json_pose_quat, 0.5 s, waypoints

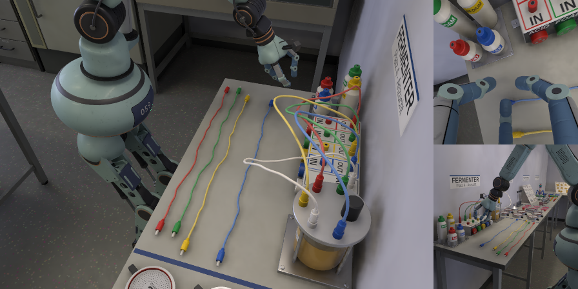R 518 128 152, 50 14 -86, -64 -61 -47, 31, tips 0 -24 147, 21 11 147, -20 12 147. Base. Camera 602 -827 756, -23 69 -69, 95 31 -1
{"arm": {"position": [0.518, 0.128, 0.152], "rotation": [0.172, -0.875, 0.404, -0.203], "gripper": 0.031, "thumb": [0.000, -0.024, 0.147], "index": [0.021, 0.011, 0.147], "middle": [-0.020, 0.012, 0.147]}, "base": [0.000, 0.000, 0.000]}

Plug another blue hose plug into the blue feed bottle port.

{"arm": {"position": [0.477, 0.162, 0.119], "rotation": [0.164, -0.800, 0.576, -0.035]}}
